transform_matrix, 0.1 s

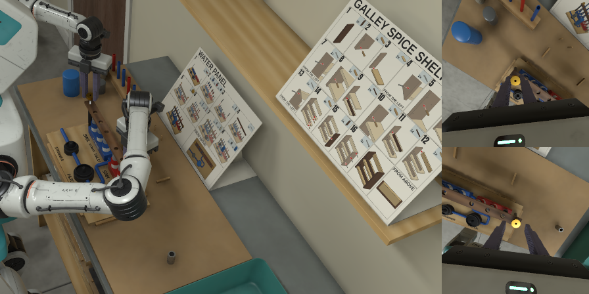R 433 -162 188, 0 -1 -100, 27 -96 1, 53. L 432 210 176, 0 0 -100, 71 -71 0, 25. Base. Camera -77 -1211 1452, 44 57 -69, 87 -48 15
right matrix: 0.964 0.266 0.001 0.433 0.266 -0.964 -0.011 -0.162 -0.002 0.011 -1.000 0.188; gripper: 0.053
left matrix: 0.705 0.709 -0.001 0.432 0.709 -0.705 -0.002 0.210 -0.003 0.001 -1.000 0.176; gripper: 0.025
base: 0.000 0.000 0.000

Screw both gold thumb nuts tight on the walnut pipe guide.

left matrix: 0.706 0.708 -0.002 0.432 0.708 -0.706 -0.002 0.210 -0.002 0.000 -1.000 0.174; gripper: 0.000
